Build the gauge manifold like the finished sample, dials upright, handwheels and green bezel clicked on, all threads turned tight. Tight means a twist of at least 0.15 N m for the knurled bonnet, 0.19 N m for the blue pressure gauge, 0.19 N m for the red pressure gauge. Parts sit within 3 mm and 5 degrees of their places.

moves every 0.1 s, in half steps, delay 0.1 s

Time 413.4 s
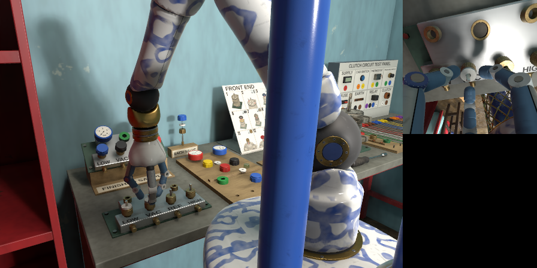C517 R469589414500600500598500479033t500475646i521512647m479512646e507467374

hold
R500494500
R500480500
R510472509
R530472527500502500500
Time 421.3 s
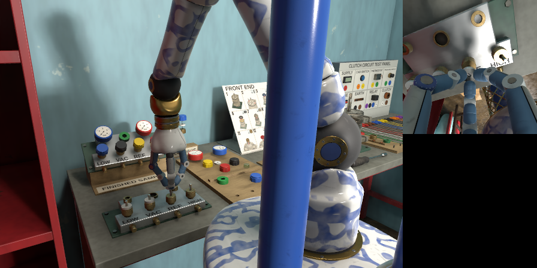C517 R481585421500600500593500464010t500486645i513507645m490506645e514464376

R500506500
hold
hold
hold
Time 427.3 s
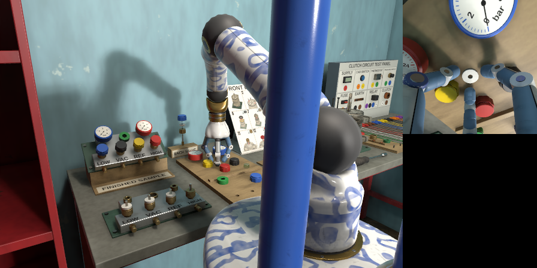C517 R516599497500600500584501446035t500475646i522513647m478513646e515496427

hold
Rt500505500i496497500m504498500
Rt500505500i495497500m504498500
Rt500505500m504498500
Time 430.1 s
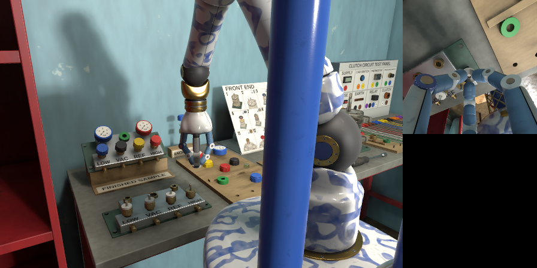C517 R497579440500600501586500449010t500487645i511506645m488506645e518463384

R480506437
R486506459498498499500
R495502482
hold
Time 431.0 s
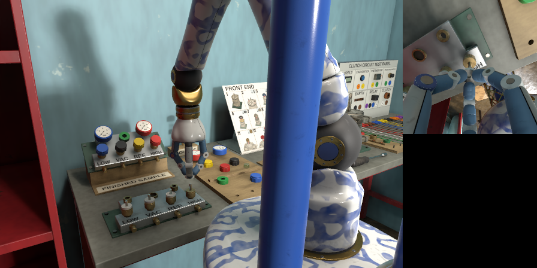C517 R494581428500600500587500450010t500487645i511506645m488506645e521461378

R500516500
R502512501
R500510500
R500508500
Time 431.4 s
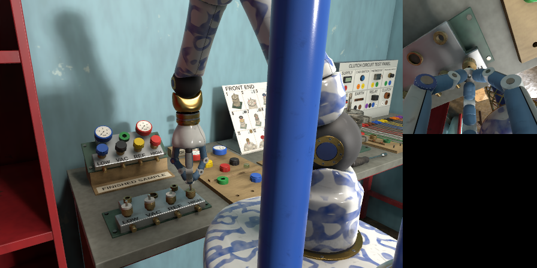C517 R494584428500600500587500450010t500487645i511506645m488506645e518462379

R500504500
R500502500
hold
hold
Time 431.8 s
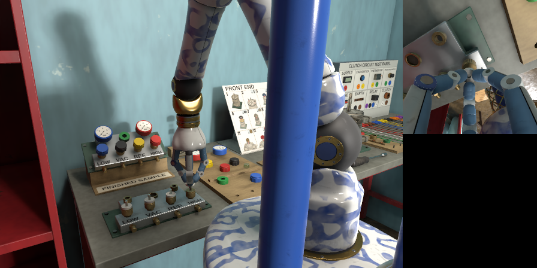C517 R494586428500600500587500450010t500487645i511506645m488506645e517463380

hold
R500508500
R500516500
R500516500
R500510500
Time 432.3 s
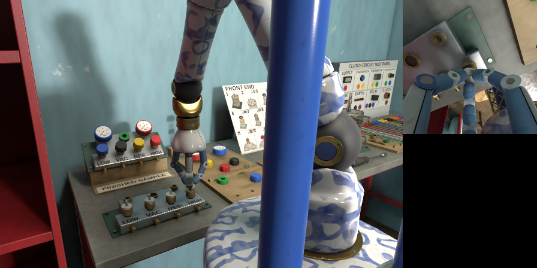C517 R493588428500600500587500450010t500487645i511506645m488506645e516464381

R500508500
hold
R500502500
hold
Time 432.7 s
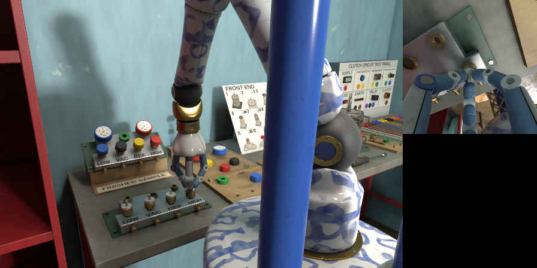C517 R493589428500600500587500450010t500487645i511506645m488506645e515464382

hold
hold
Rt500505498i493496496m507497496
Rt500499500i499500499m501500499
Rt500492501i506504501m495504501
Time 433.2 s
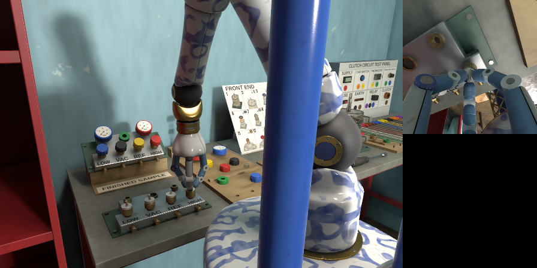C517 R493590428500600500587500450010t500487645i511506645m488506645e515465382

Rt500490502i509505502m492505502
Rt500492501i509505502
Ri505503501
hold
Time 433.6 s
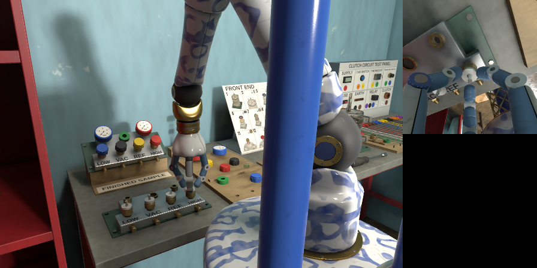C517 R493590428500600500587500450027t500478647i518510647m482510646e515465382

hold
R500492500
R500482500
R508474508500504500500
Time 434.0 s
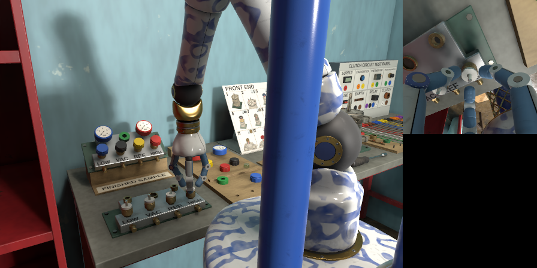C517 R493589428500600500587500450030t500477646i520512647m480511647e515464381

R523470529500510500500
R540474550500516500500
R555484566500520500500
R561492574500524500500
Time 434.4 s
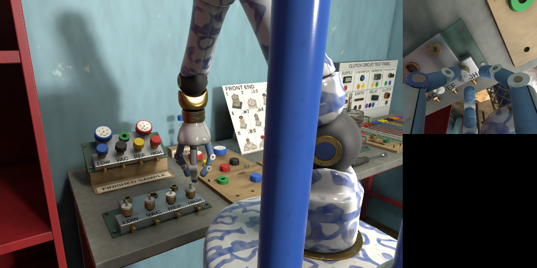C517 R498583434500600500583500445030t500477646i520512647m480511647e519463382

R564498577501526498500e487518542
R566502580501526498500
R564506579502524501500
R564508577502524501500
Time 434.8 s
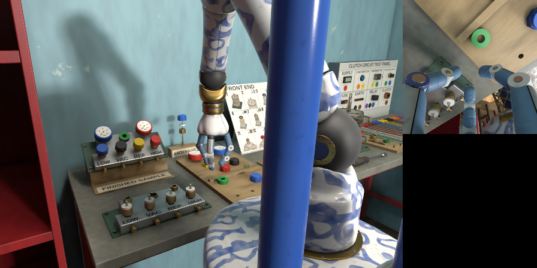C517 R512582451500600499571499430030t500477646i520512647m480511647e517466391

R564510577502524499500
R562512579501526498500
R562514577500526500500
R561516574502524501500
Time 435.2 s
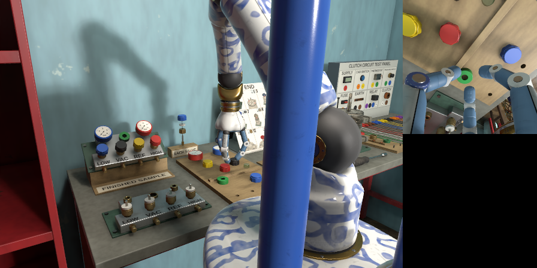C517 R525585468500600499557499418030t500477646i520512647m480511647e517473405

R557518571502524499500
R550518561502522499500
R539516548502518501500
R525510530502512501500
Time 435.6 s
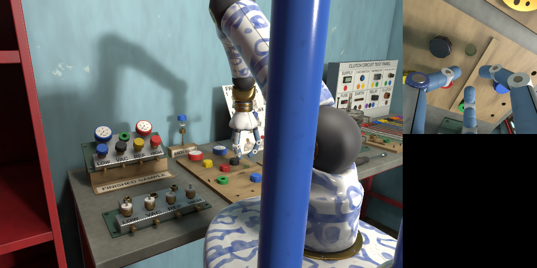C517 R538588484500600499541499409030t500477646i520512647m480511647e519482418

R511504513
hold
hold
R500522500i499499500m501500500
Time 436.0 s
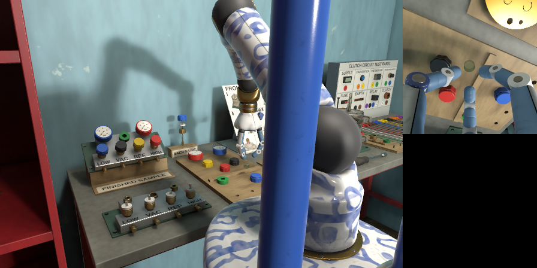C517 R541590488500600500537500407030t500477646i520512647m480511647e520485422

R500544500t500503499i495497498m505497498
R499544502t500501500i499499500m501500500
R500530500
R498514499
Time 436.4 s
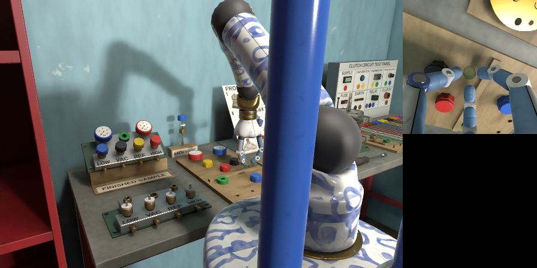C517 R541597488500600500537500407025t500479646i517510646m483510646e520489425

Ri501501500
hold
hold
Rt500504500i496498500m504497500
hold
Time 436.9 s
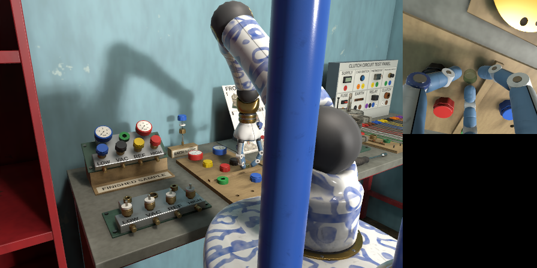C517 R541598488500600500537500407028t500478646i519511647m481511647e520489425

Rt500504500i496498500m505497500
Rt500504500i496497500m505498500
Rt500504500i496497500m505498500
Ri499500500m501500500
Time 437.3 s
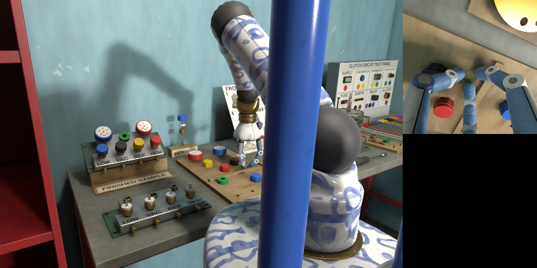C517 R541598488500600500537500407018t500483647i515508647m486508647e520489425

Rt500502498i495498497m505497497
Rt500506497i491495495m509495495
Rt500508496i488493493m512493493
Ri489494494
R500496500
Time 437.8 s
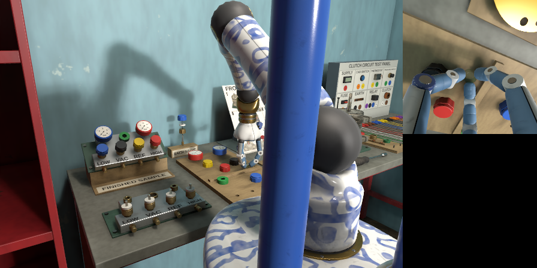C517 R541598488500600500537500407015t500484646i514508646m487507647e520489425

R500486500
R491478494500496500500
R476474481500488500500
R456472465500478500500
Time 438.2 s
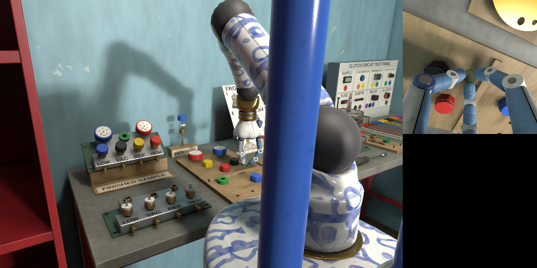C517 R540596488500600500538500407015t500484646i514508646m487507646e520488424

R435472449500470500500
R421474439500466500500
R416476436498466499500
R414478435498464499500
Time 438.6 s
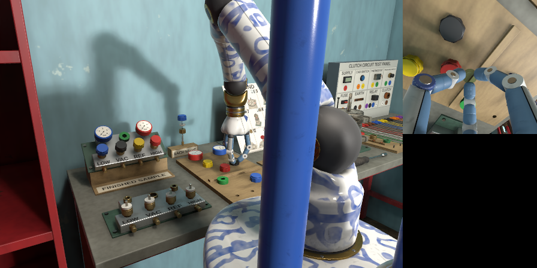C517 R527590477500600501556501417015t500484646i514508646m487507646e516479413

R412480433498464499500
R412480433498464501500
R414482433498466501500
R412484433500466500500
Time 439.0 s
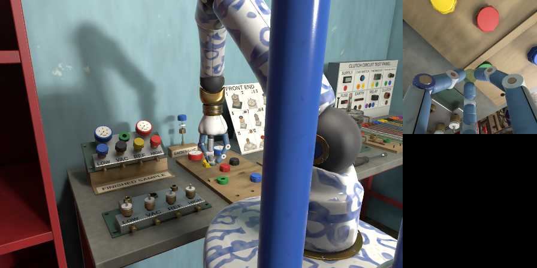C517 R508586463500600500576500435015t500484646i514508646m487507646e512472400

R412488433500464500500
R412490433498464499500
R412490433498466501500
R414494435498466501500
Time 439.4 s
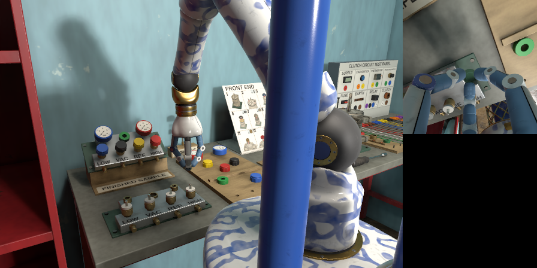C517 R489583448501600500591500458015t500484646i514508646m487507646e510469389

R419498439500464500500
R432500446500468500500
R444502456499474502500
R466502472498482501500
